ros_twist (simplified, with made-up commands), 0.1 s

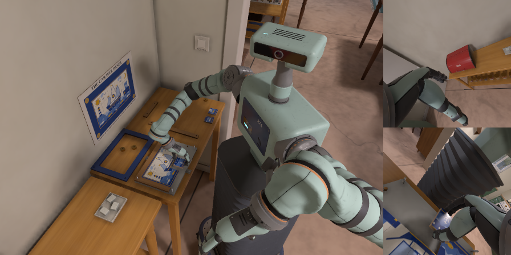R 295 -213 53, 0 0 -100, -77 64 0, 45, tips 13 9 105, 18 66 106, 4 67 105. L 378 415 575, 0 0 -100, -100 0 0, 81, tips 13 10 103, 18 -89 104, 3 -90 105. Base. Camera 511 601 1092, -23 -68 -70, -95 31 0

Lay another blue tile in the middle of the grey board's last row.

right_twist: {linear: {x: -0.014, y: 0.001, z: -0.063}, angular: {x: -0.01, y: 0.01, z: -0.09}}
right_gripper: {position: 0.030}
right_thumb: {thumb_x: 0.000, thumb_y: 0.000, thumb_z: 0.000}
right_index: {index_x: 0.000, index_y: 0.000, index_z: 0.000}
right_middle: {middle_x: 0.000, middle_y: 0.000, middle_z: 0.000}
left_twist: {linear: {x: 0.000, y: 0.000, z: 0.000}, angular: {x: 0.00, y: 0.00, z: 0.00}}
left_gripper: {position: 0.081}
left_thumb: {thumb_x: 0.000, thumb_y: 0.000, thumb_z: 0.000}
left_index: {index_x: 0.000, index_y: 0.000, index_z: 0.000}
left_middle: {middle_x: 0.000, middle_y: 0.000, middle_z: 0.000}
cmd_vel: {linear: {x: 0.000, y: 0.000}, angular: {z: 0.00}}
